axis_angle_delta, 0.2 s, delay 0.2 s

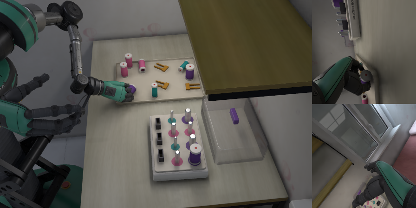R 466 -158 506, 51 84 -16, 84 -53 -10, 96, tips 15 -12 123, 21 106 124, 4 106 125, -13 107 122, -28 104 102. L 390 335 27, 14 76 -64, -98 19 0, 19, tips 15 -23 124, 15 -71 126, 6 -44 72, -10 -40 64, -21 -40 57. Base. Camera 790 -550 946, -21 67 -71, 96 27 -3

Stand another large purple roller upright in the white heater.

right position: 0.0 0.0 0.0
left position: 0.4 -0.3 2.1; rotation: -0.69 0.63 0.37 0.6; gripper: 0.4; thumb: 0.1 -1.2 -0.3; index: 0.1 1.2 -0.3; middle: 0.0 0.0 -0.5; ring: 0.0 0.0 -0.4; little: 0.0 0.0 -0.3
base: 0.0 0.0 0.0
